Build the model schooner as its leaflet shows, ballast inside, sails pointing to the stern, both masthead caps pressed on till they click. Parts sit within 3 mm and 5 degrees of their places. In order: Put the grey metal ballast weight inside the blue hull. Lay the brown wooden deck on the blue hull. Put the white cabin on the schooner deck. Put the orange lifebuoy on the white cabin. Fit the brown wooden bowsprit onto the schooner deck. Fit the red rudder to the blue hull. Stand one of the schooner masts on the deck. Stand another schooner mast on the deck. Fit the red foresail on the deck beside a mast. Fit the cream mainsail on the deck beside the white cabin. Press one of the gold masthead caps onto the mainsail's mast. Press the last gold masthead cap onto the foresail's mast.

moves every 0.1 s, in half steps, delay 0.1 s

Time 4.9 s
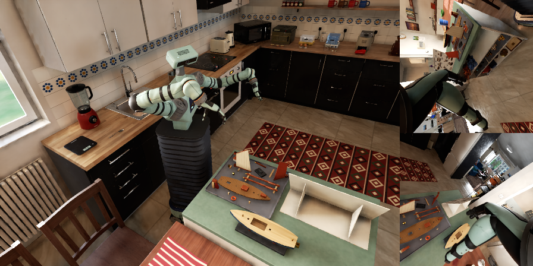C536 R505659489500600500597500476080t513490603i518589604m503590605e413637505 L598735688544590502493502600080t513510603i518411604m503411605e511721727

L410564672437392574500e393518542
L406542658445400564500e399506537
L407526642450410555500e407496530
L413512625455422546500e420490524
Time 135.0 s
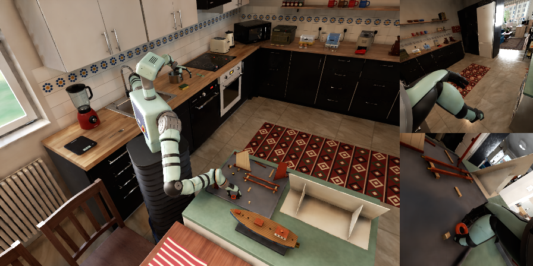C536 R529789480502600500598498483026t514521605i518559606m503559606e453718439 L457685689528582450413500451062t513498605i520423606m505423606e361675674

Ri500496499m500497499
Ri500495499m500496498
Rt500504499i500494498m500495497
Ri500494498m500495498
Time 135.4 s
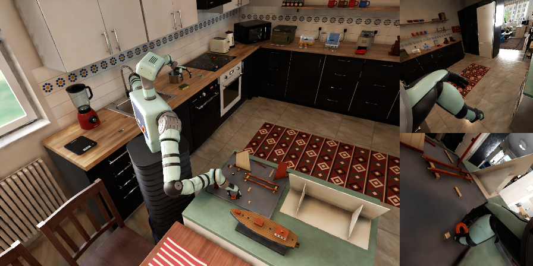C536 R530789480502600500598498483024t514521605i518558605m503558605e453718439 L457685688528582450413500451062t513498605i520423606m505423606e361675674

hold
Ri500496499m501497500
Ri500497500m501498501
R501494498i500498501m501499501
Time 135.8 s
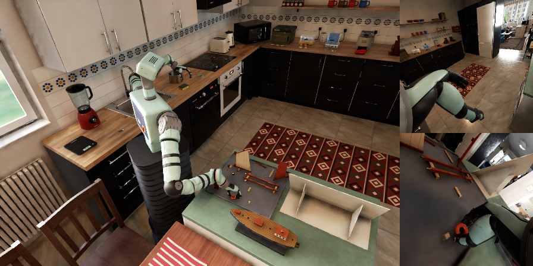C536 R530789480502600500598498483024t514520605i518557605m504557605e453718439 L457685688528582450413500451062t513498605i520423606m505423606e361675674

R501488498m500500501
R500474500
R503464497
R513458481500502500500i499500499m499500498
